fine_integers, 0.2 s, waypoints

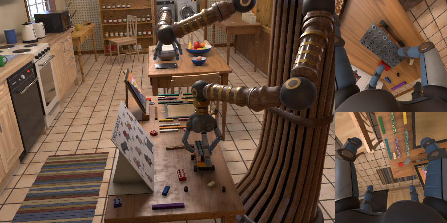R 259 -852 1074, 0 0 -100, 98 18 0, 195, tips 0 -110 179, 109 0 179, 0 109 179, -109 0 179. L 523 93 868, -2 0 -100, -94 35 2, 63, tips 0 38 173, 146 0 157, 0 -44 176, -142 0 161. Base. Camera 1150 1199 1598, -36 -85 -39, -91 41 -4
25872,-85235,107411,20157,24081,-32,19540,0,-10961,17892,10941,1,17898,4,10945,17896,-10943,3,17897,52335,9323,86772,17889,-25656,-155,6262,0,3840,17272,14567,3,15737,-8,-4382,17645,-14175,28,16136,0,0,0

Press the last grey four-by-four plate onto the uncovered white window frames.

25924,-85214,107414,20159,24084,-39,19540,0,-10955,17894,10935,1,17900,4,10935,17900,-10935,3,17900,52219,9380,85962,17935,-25727,21,7813,0,5363,18009,14566,3,15745,-7,-4368,17651,-14519,28,15798,-16,-8,-3
